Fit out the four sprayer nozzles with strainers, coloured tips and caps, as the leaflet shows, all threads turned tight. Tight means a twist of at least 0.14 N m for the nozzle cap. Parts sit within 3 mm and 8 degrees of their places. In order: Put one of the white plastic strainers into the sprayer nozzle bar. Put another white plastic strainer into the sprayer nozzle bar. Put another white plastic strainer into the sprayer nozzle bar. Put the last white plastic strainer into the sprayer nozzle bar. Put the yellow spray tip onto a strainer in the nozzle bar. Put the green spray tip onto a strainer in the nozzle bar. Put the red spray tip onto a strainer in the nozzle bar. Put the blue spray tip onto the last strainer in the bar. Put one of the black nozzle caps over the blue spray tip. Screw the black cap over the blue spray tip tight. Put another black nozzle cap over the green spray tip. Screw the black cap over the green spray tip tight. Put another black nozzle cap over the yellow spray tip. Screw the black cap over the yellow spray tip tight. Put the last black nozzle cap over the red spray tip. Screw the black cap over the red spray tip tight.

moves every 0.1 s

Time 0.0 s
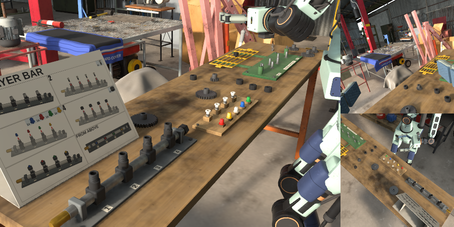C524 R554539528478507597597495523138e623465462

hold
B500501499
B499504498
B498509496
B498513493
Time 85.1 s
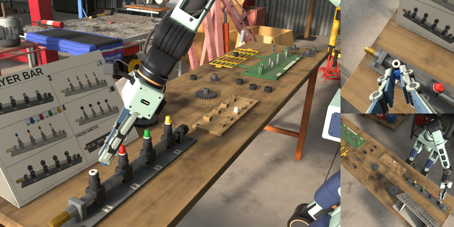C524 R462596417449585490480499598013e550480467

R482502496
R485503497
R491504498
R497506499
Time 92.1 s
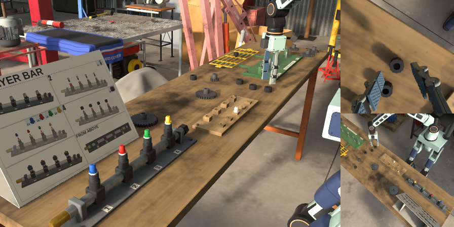C524 R604615604501600500522500402056e627500532

R500500500
R502506500
R502512500
R502517500
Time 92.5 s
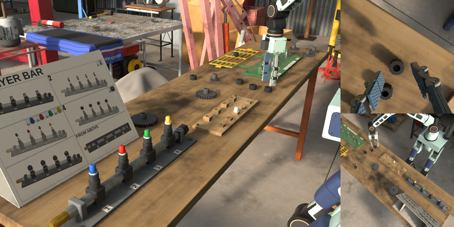C524 R605617604500600500522500402056e627502533

R501518500
R501518500
R501514500
R500507500
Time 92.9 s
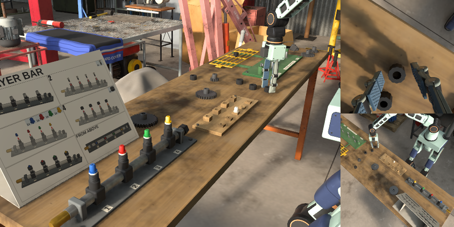C524 R605625604500600500522500402056e627506534

R500502500
hold
hold
R500500500500500500460
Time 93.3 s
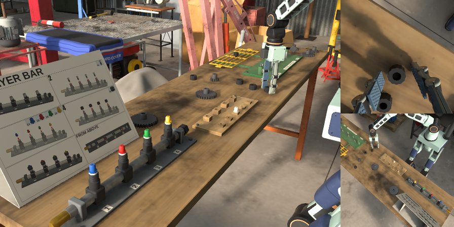C524 R605625604500600500522500402056e627506534

R500500500500500500460
R500500500500500500460
R500500500500500500460
R500500500500500500466
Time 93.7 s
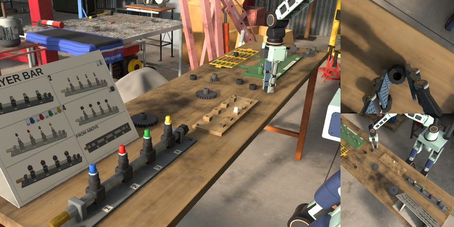C524 R605625604500600500522500402030e627506534

hold
hold
hold
R500493500500498500500
R500483500500495500500
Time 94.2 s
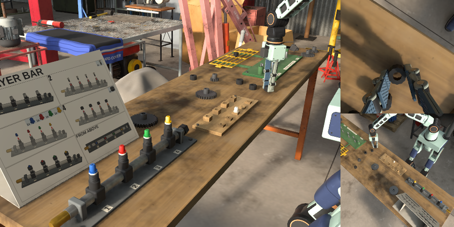C524 R605623604500600500524500403030e627506534

R499471499500490500500
R497461497500486500500
R495457494500484500500
R492459489499482500500
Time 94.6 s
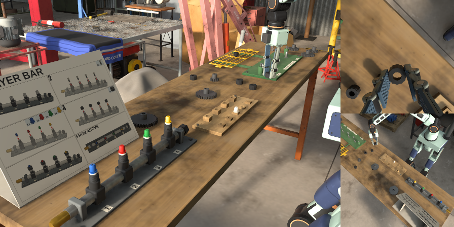C524 R604606602500600501544501410030e629496530

R488465484499482500500
R484469479499482500500
R478477472500481500500
R474484466499481500500e501478484
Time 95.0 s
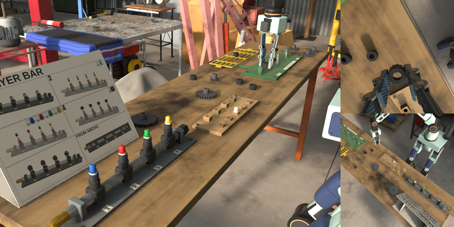C524 R595595592500600501568501427030e629484523

R471492461499482500500
R469497458499482500500
R467500457499482500500
R466500457499483501500
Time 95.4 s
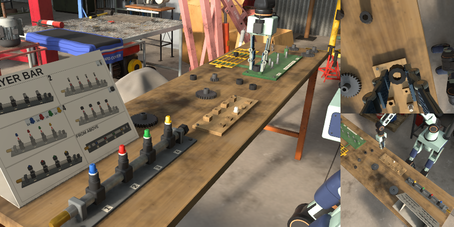C524 R581593574501600501585500448030e626475516

R467500457499483501500
R466500456499482500500
R467500456500482500500
R467500455499482500500
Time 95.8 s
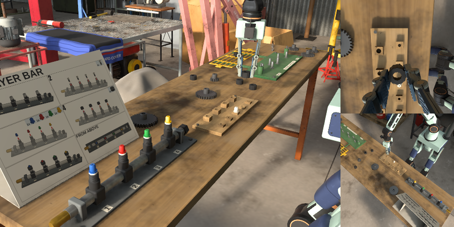C524 R566593555500600501596500473030e621470511

R467500456499483500500
R467501457499483500500e487496495
R467500457500482501500
R468500456500482501500
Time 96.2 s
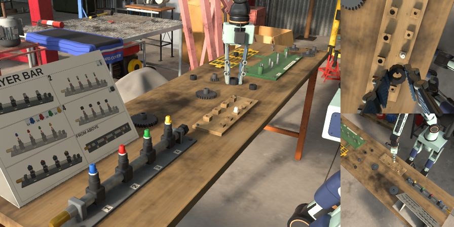C524 R552593536500600501600500499030e614467508

R467500456499483500500
R467500456499483500500
R468500457499483500500
R468500456499482500500
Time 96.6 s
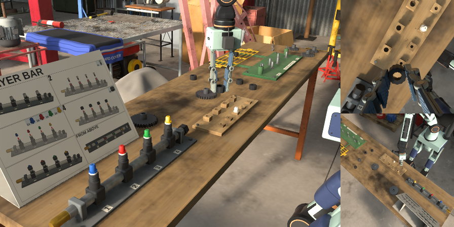C524 R537593517501600500597499525030e604467506

R468501457500482500500
R467501457500482501500
R466500456499482501500e474509499
R467500457499483500500e473510499
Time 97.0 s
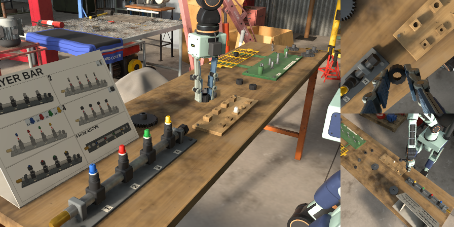C524 R522594498500600500586500551030e592469505

R467500457500483500500e470511496
R467500456500482501500
R468500456500482501500
R468500458500483501500
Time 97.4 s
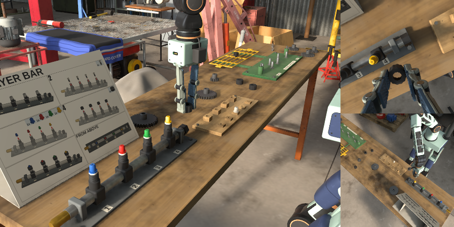C524 R507594479500600501569499572030e578474502

R467500457499483501500
R467500457499483501500
R468501457500482500500
R467501456500482500500
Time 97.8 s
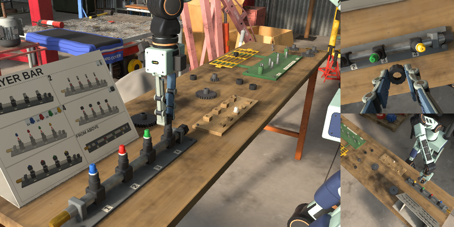C524 R493594460501600500548499588030e563482496

R467500457500483501500
R467500456500482501500
R467500457500482501500e470524476
R467501457500482501500
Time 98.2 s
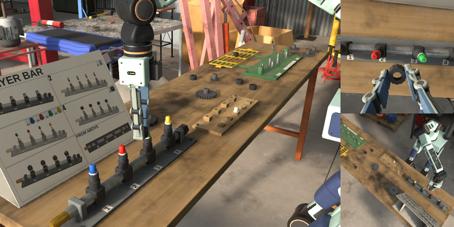C524 R477594441501600501522499598030e549492485

R468501458500483501500
R468500457500483501500
R468501458500483502500
R471501462500485502500
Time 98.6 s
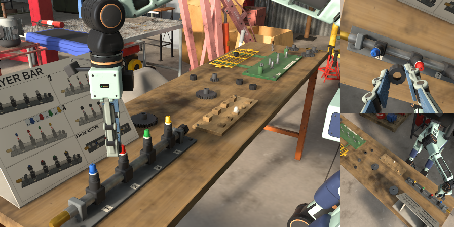C524 R463594423501600501496499600030e537503469

R478500472500489501500
R486500483499493501500
R493500493499497501500
R498500498500499501500
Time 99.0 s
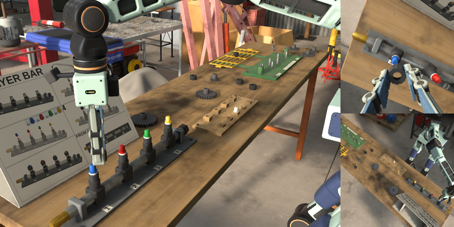C524 R458594416500600500487500599030e533510459

hold
hold
hold
hold
R495500500500498500500
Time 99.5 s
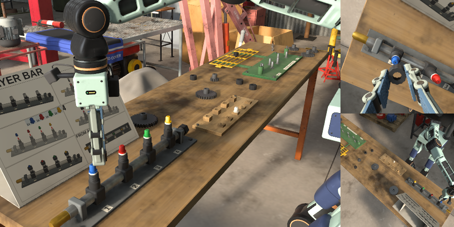C524 R458594416500600501487499599030e533509459

R491502499500496500500
R490507499500496500500
R491512499500496500500
R494513500
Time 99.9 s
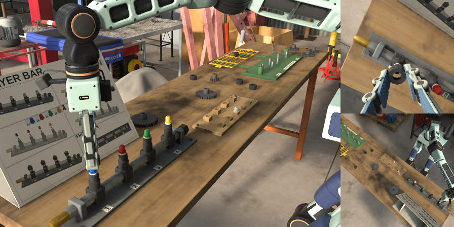C524 R454598416501600500481500598030e531514455

R498513500
R500510500
R501509500
R500509500
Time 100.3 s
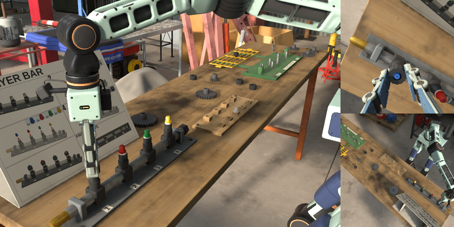C524 R454602416500600501481499598030e531517455

R500507499
R499504499
hold
hold
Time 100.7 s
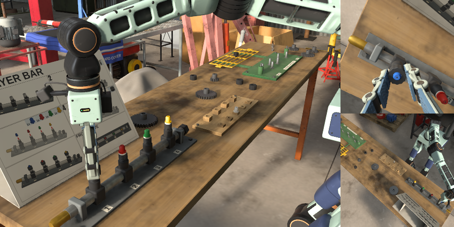C524 R454603416500600501481499598030e531517455

R499503500500516500500
R499503500500533500500e500500500
R499503500500545500500
R499502500500552500500
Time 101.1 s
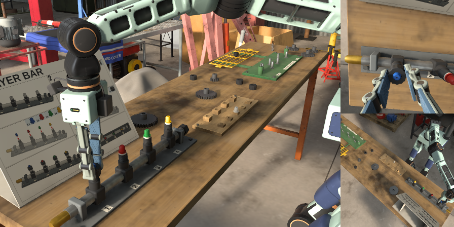C524 R454603416500600501532499595030e531517455

R499502500500556500500
R499502500500555500500e501497498
R499502500500556500500
R499502500500555500500
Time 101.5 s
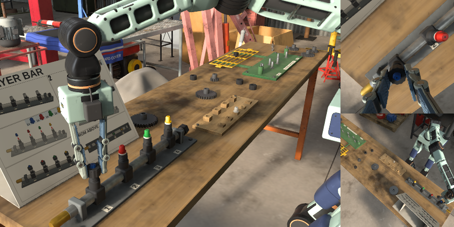C524 R454603416500600500591500540030e531514453

R499502500500555500500
R499502500500556500500
R499502500500556500500
R499502500500557500500e500497496
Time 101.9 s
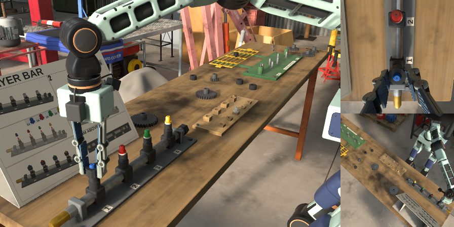C524 R454603416499600501591501459030e532511451

R499502500500555500500
R499502500500556500500
R499502500500556500500
R499502500500555500500
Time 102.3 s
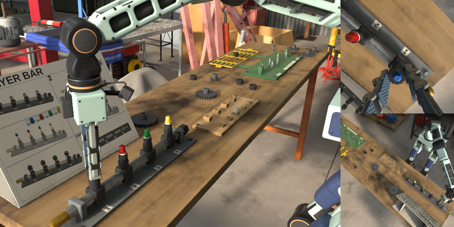C524 R454603416499600501531501405030e532509448

R499502500500556500500
R499502500500555500500
R499502500500555500500e500500495
R499502500500556500500
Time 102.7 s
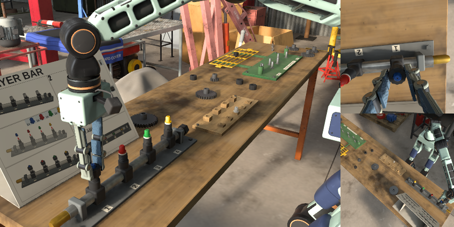C524 R454603416499600501451501413030e533508445

R499502500499555500500
R499502500500556500500
R499502500500555500500
R499502500500556500500
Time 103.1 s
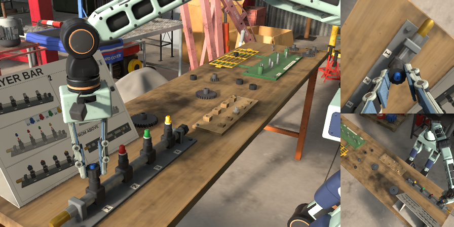C524 R454603416500600501403500478030e533507441

R499502500500557500500
R499502500500555500500
R499502500500548500500
R499502500500540500513
